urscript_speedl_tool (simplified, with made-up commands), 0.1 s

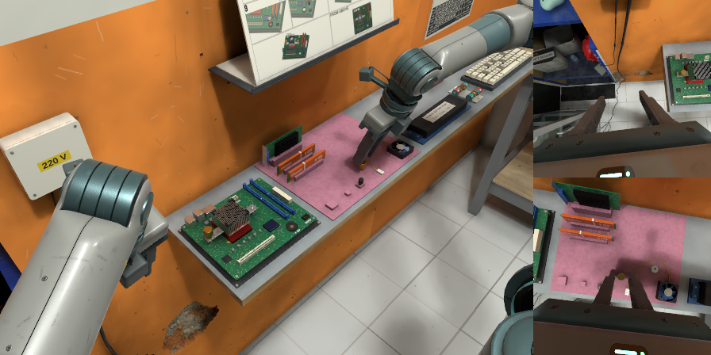R 218 633 790, -21 95 23, 73 -1 68, 30. L -229 524 356, -27 93 26, 68 -1 74, 79. Base. Camera 1533, -2 66 75, 100 2 0

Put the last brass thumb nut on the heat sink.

right: speedl(in_tool([-0.019, -0.003, 0.051, 0.03, 0.02, 0.01]), a=5)
right: rq_move(192)
left: speedl(in_tool([0.000, 0.000, 0.000, 0.00, 0.00, 0.00]), a=5)
left: rq_move(98)
set_base([0.000, 0.000, 0.00])
